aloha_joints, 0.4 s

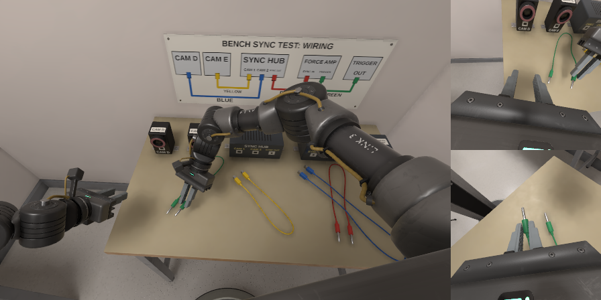R joints 76 3 -113 66 -46 34 -154, 457 48 79, -45 47 -76, 72 69 0, 12. L joints 44 60 -73 127 -27 -44 -95, 484 234 150, 61 -35 -71, -50 -86 0, 32. Torso joints 817. Base. Camera 125 -14 727, 62 -13 -78, -20 -98 0
[0.772, 1.044, -1.282, 2.216, -0.477, -0.760, -1.650, 0.29, 1.327, 0.045, -1.972, 1.143, -0.811, 0.598, -2.691, 0.11, 0.817, 0.000, 0.000, 0.000]

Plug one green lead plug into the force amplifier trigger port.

[0.772, 1.043, -1.283, 2.217, -0.478, -0.762, -1.649, 0.29, 1.323, 0.375, -1.741, 1.780, -0.797, 0.164, -2.239, 0.00, 0.817, 0.000, 0.000, 0.001]
